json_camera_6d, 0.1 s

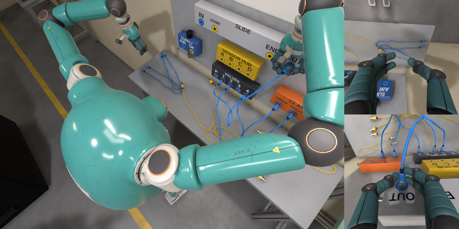R 373 -147 606, 23 40 89, -68 -59 44, 7, tips 0 -12 144, 12 11 146, -12 13 146. L -162 -328 925, 22 40 89, -68 -59 43, 25, tips 0 22 145, 12 -20 147, -12 -20 147. Base. Camera 1675, -13 -49 -86
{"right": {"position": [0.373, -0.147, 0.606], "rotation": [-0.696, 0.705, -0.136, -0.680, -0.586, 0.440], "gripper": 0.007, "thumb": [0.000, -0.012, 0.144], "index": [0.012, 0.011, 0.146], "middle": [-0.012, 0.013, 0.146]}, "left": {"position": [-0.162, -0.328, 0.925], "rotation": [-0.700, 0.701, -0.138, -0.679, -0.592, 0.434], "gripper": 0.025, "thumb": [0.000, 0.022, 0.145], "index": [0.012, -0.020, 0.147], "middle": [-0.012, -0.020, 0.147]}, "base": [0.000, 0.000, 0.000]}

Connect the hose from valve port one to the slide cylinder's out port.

{"right": {"position": [0.377, -0.148, 0.607], "rotation": [-0.696, 0.705, -0.135, -0.680, -0.586, 0.441], "gripper": 0.000, "thumb": [0.000, 0.018, 0.125], "index": [0.012, -0.015, 0.132], "middle": [-0.012, -0.013, 0.132]}, "left": {"position": [-0.162, -0.328, 0.925], "rotation": [-0.700, 0.701, -0.138, -0.679, -0.592, 0.434], "gripper": 0.025, "thumb": [0.000, 0.021, 0.146], "index": [0.012, -0.021, 0.147], "middle": [-0.012, -0.020, 0.146]}, "base": [0.000, 0.000, 0.000]}
